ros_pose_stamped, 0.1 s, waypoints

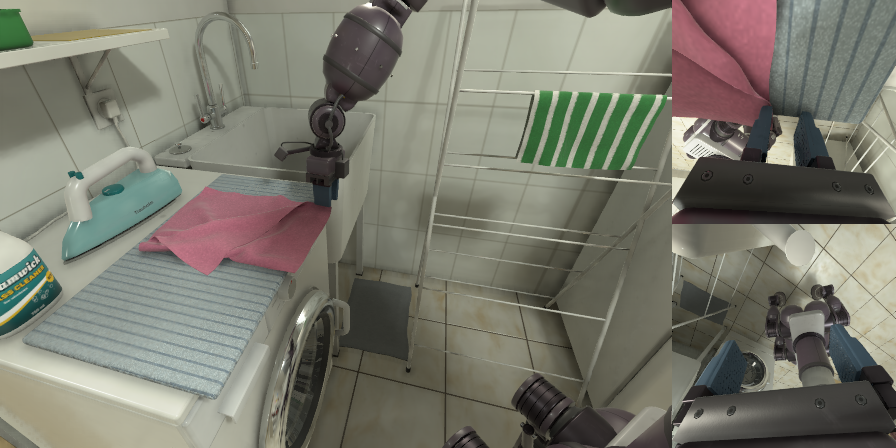R 453 73 1070, 0 0 -100, 0 -100 0, 94. L -161 683 879, -8 -6 -100, 78 62 -10, 28. Camera -451 108 1260, 39 72 -58, 87 -49 -2
right_pose: {position: {x: 0.4532, y: 0.0732, z: 1.0696}, orientation: {x: 1.000, y: 0.000, z: 0.000, w: 0.000}}
right_gripper: {position: 0.0940}
left_pose: {position: {x: -0.1612, y: 0.6827, z: 0.8795}, orientation: {x: -0.436, y: -0.899, z: 0.044, w: 0.022}}
left_gripper: {position: 0.0279}

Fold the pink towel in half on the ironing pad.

right_pose: {position: {x: 0.4533, y: 0.0730, z: 1.0696}, orientation: {x: 1.000, y: -0.001, z: 0.000, w: 0.000}}
left_pose: {position: {x: -0.1609, y: 0.6828, z: 0.9095}, orientation: {x: -0.436, y: -0.899, z: 0.043, w: 0.022}}
